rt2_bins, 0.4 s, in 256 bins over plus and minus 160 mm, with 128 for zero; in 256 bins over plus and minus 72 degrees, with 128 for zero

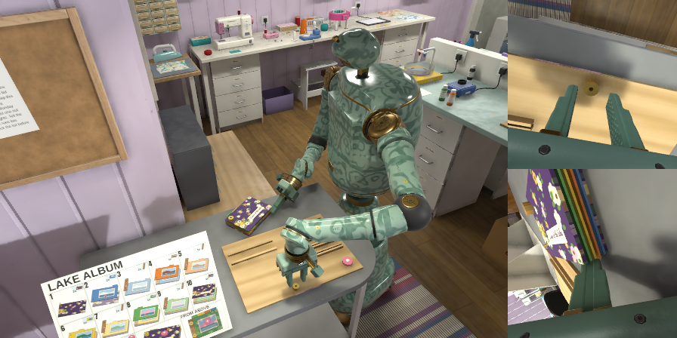R 423 134 20, 69 48 -54, -44 -31 -84, 0. L 415 488 58, 0 -1 -100, 97 24 0, 35. Base. Camera 566 1094 936, -7 -81 -59, -99 13 -7

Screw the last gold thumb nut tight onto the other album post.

0 128 128 128 128 128 128 255 127 127 118 128 128 128 175 128 128 128
